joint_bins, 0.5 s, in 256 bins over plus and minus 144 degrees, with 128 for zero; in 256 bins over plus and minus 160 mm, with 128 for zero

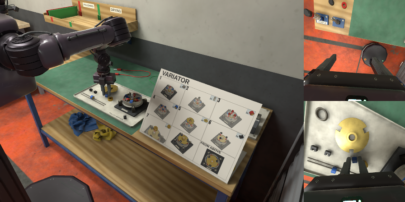R joints 95 23 -118 90 -64 5 -45, 490 -102 28, 0 0 -100, 37 -93 0, 22. L joints 8 129 -9 114 -74 36 113, 360 453 280, 0 0 -100, 0 -100 0, 110. Torso joints 717. Base. Camera -254 -843 661, 71 43 -56, 52 -86 0

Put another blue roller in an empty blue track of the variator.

128 128 128 128 128 128 128 0 128 128 128 128 128 128 128 255 128 128 128 128
